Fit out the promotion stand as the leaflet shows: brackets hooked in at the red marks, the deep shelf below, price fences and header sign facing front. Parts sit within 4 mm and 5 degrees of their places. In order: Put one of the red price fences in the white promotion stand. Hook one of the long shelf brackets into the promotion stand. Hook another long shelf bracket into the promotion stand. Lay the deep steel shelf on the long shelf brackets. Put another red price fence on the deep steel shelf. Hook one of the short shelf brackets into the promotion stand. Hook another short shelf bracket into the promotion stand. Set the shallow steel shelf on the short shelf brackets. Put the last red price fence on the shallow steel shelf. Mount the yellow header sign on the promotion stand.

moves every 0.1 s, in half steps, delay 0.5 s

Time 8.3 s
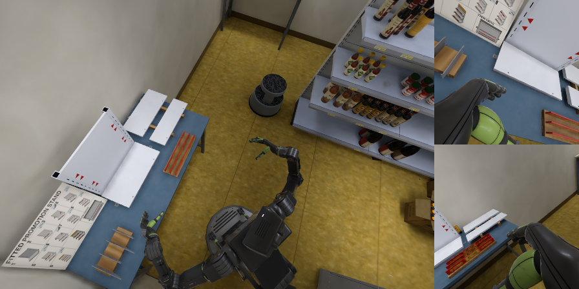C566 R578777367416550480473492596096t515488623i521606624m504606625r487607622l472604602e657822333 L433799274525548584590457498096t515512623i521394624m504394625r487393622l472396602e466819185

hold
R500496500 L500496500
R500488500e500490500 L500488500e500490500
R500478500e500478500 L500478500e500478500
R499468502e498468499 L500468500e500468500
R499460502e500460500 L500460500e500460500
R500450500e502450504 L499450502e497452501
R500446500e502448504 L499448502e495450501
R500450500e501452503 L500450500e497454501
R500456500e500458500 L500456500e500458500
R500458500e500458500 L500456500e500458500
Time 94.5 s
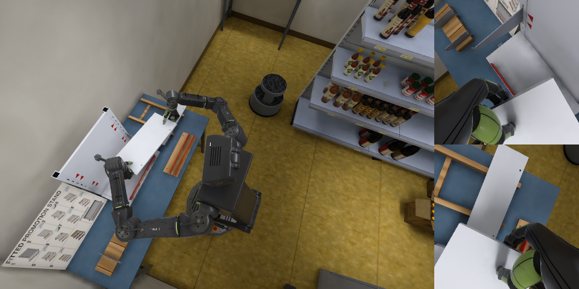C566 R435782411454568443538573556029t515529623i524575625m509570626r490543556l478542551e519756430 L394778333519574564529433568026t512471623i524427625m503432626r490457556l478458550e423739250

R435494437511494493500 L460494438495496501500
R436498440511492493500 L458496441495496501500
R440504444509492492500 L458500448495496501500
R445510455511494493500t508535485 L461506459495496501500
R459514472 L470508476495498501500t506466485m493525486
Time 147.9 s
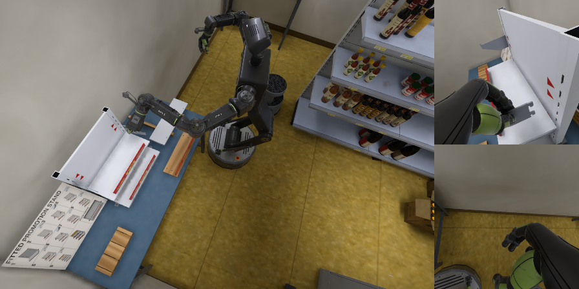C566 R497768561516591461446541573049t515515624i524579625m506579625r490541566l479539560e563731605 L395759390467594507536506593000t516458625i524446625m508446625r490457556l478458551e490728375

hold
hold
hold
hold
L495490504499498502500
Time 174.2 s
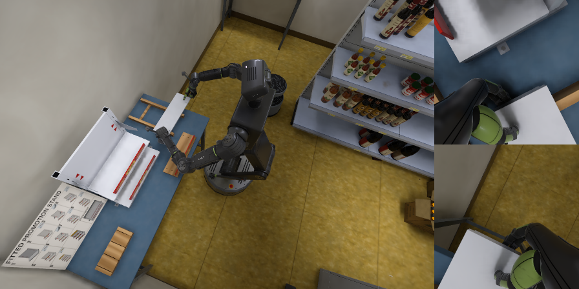C566 R460835501448565444526574561037t515522624i524576626m506571625r490540566l479539560e553768514 L426837418506565576527426561033t515477625i524427626m506430626r490459566l478460559e477774337

Rt500502500i500497500m500497500 Lt504459483i498522493m499519490r500500497
Rt501518495i499489498m500489496r500501498l500501498 Lt505457480i498523492m499521489l501500497
Rt503532486i498481495m499482492r500500497l500500497 Lr500500497
Rt504538481i498477494m499479490r500500497l501500497 Lr500500497l500500498
Rt504537482r500500497l501500497 Ll500500498
Rt504537482i498477494m499478490r500500497 Lr500500497l500500498
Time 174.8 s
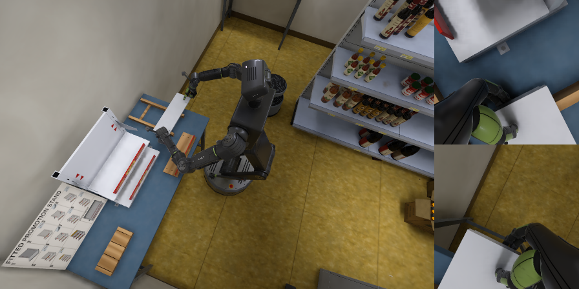C566 R460835501448565444526574562033t515526624i524577626m506570626r490540566l479539560e553768515 L426837418506565576527426561027t515474624i524429626m506435625r490459565l479460559e477774337

Rr500500497l500500498
Rr500500497l500500498 Lr500499497l500499498
R500496496 L502496501
R500482496i498478494r500501498l500501498 L502484501e490490501
R500466496 L503466502m499521489r500499498l500499498
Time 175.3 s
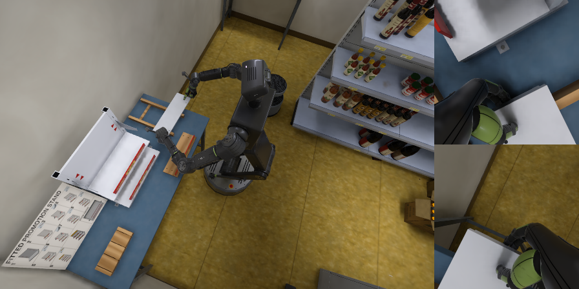C566 R460835500447564443526575560025t516530623i524574625m506568625r490540562l479539556e553768515 L426837419506563577526424560024t516472624i524430625m506435625r490459560l479460555e478774337

R498446496 L502446501
R499430495t503536482r499501499l500501499e495470516 L502430501
R495418488 L501418494
R490412481504498498500 L499410486495500501500
R489410475502498497500m499478490r500501499l500501499 L498408480
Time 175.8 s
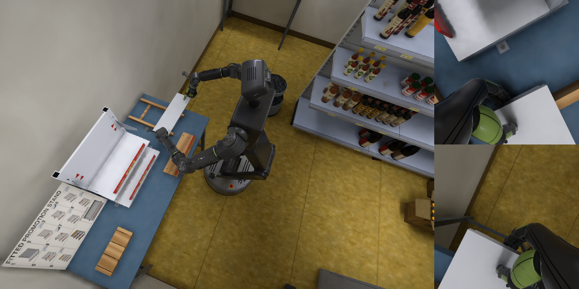C566 R460835500448563443526576560025t516531623i524573625m506568625r490540558l479540553e554768515 L426836418506563577526424560024t516472624i524430625m506435625r490459557l478459553e477774337

R488408472502498497500 L498406480496498500500
R489408471502498497500 L499406478494498499500e479458488
R489410471502498497500 L499406478e478456490
R487410470502498497500 L499406478494500499500t502460480r499499500
R489410468502498497500 L499406478
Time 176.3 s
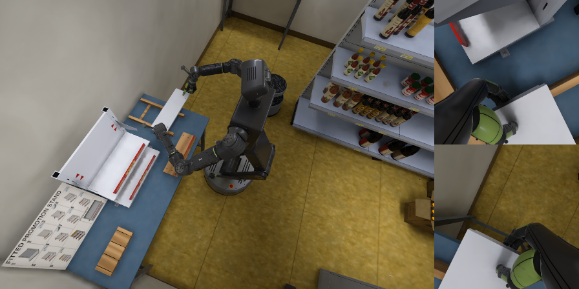C566 R459815498448564443527575560025t516531623i524574625m506568625r490541557l478541552e553760519 L426817416506564577526424560024t517472624i525430625m507435625r490458556l478458551e474766331

R489408471501498498500e461462496 L498406480495500501500
R489408471501498498500e459458495 L497406482495500501500
R489408471502498497500 L497406482494500499500
R489408471t502535483r500501499 L497406482
R488408472502498497500 L496406484495500501500
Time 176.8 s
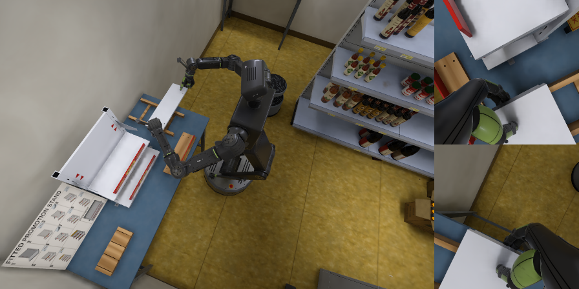C566 R457795493450564441528576559025t516531623i524574625m506568625r490542556l478542551e548755520 L425796410507564576523425562024t517472624i525430625m507435625r490457556l478458551e470758327

R486408471 L497406485495500501500e480430502
R489408471 L497406485494500499500e483416497
R490408469502498497500e457440482 L497406485e487418502
R491412472e462422485 L498412487e491420504
R490420473e472418488 L499420490495500501500e493426505
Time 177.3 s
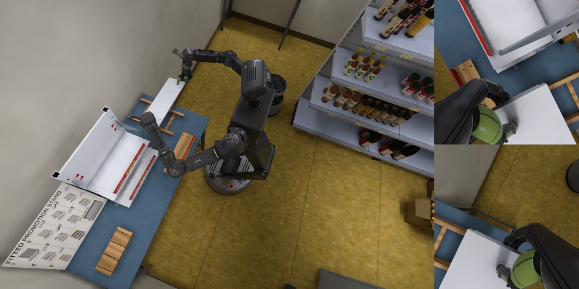C566 R454773487452564440529576558025t516531623i524574625m506568625r490542556l478542551e540745519 L423772404508565575521425563023t517471623i525430625m507435625r489457556l478458551e467748326

R492436477e481430489 L501434494t501461481i497522493e498440508
R497452482e485450487 L503452499e496450511
R498474487e490472490 L505476503
Re487482490 L506488506
hold
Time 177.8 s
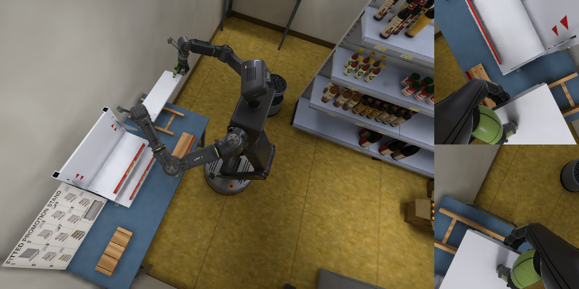C566 R451748481454564438530577557025t516531623i524574625m506568625r490543556l478542551e531728516 L420748398509566574518426564023t517471623i525430625m507435625r489457556l478458551e464726323

hold
hold
B500504500
B501511500
B502520500
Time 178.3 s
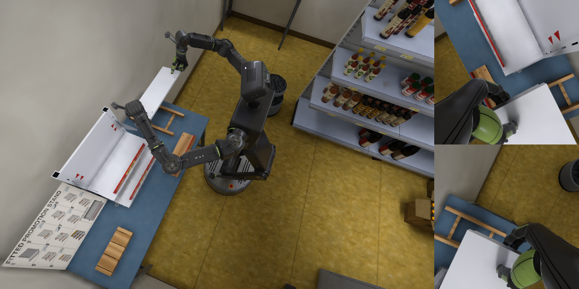C566 R450740479454564438530577557025t516531623i524574625m506568625r490543556l478542551e530721516 L419739396509566574518426564023t517471623i525430625m507435625r489456556l478458551e464719323

B503528500
B504535500
B504542500
Lt500461481m498522489 B505548500
B505553500
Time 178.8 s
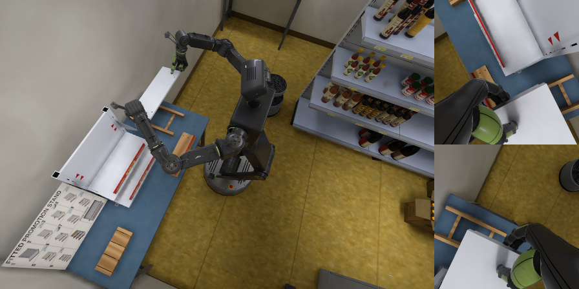C566 R449741478454563438530577556025t516531623i524574625m506568625r490543556l478542551e528721512 L419739394508567574518426565023t517471623i525430625m507435625r489456556l478458551e462720319

B506557500
B506559500
B506562500
B506563500
B507562500
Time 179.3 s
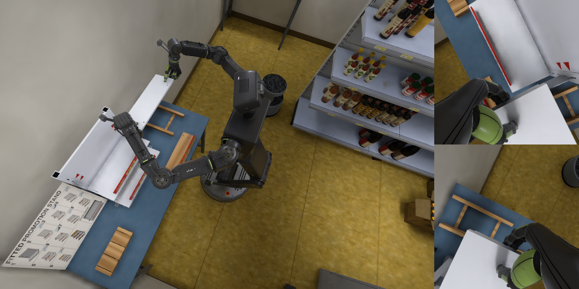C566 R440741460454564438530577557025t516531623i524574625m506568625r490543556l478542551e520721496 L409740377509567574518426565023t517471623i525430625m508435625r489456556l478458551e454720303

Li497521494 B507562500
B506559500
Rt502534484i498477493m499477489 B505554500
B505550500
B504545500
